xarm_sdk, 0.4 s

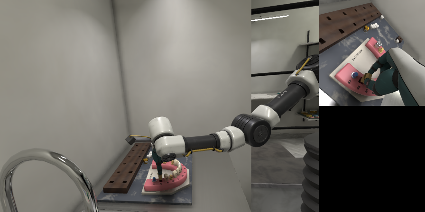R 580 -371 98, 0 0 -100, -29 -96 0, 3, tips 16 34 124, 16 59 125, 7 45 63, -10 43 56, -22 42 51. Base. Camera 781 280 486, -32 -93 -19, -94 34 -9
arm.set_servo_cartesian([579.8, -371.0, 97.8, 179.9, 0.1, -16.8])
arm.set_gripper_position(23)
arm.move_thumb(15.9, 34.3, 123.7)
arm.move_index(16.3, 59.2, 125.1)
arm.move_middle(6.8, 44.8, 63.2)
arm.move_ring(-10.5, 43.1, 55.6)
arm.move_little(-21.9, 41.6, 50.6)
base.move(0.0, 0.0, 0.0)

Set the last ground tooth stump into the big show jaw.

arm.set_servo_cartesian([579.7, -369.3, 89.0, 179.0, 0.3, -18.7])
arm.set_gripper_position(0)
arm.move_thumb(17.2, 44.4, 120.6)
arm.move_index(17.7, 49.3, 121.9)
arm.move_middle(6.8, 44.8, 63.1)
arm.move_ring(-10.3, 42.6, 55.6)
arm.move_little(-21.4, 41.3, 51.2)
base.move(0.1, -0.2, 0.0)
